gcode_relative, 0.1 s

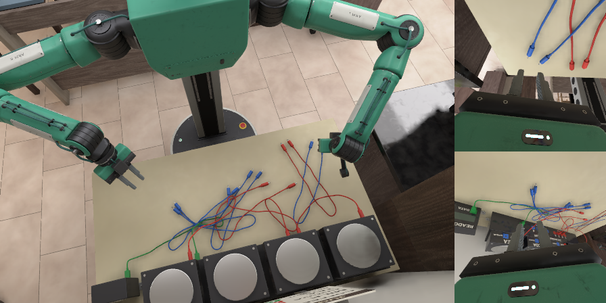R 453 -282 238, 38 33 -87, -65 76 0, 26. L 419 403 88, -49 11 -87, -23 -97 1, 26. Base. Camera 801 -32 1098, -40 5 -91, 23 97 -4

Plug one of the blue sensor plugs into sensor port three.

T1 G91 G1 X-7.8 Y-19.1 Z6.1 A0.2 B0.0 C1.5 S26.4
T2 G91 G1 X-0.4 Y0.6 Z-3.5 A0.0 B0.3 C-2.4 S26.0
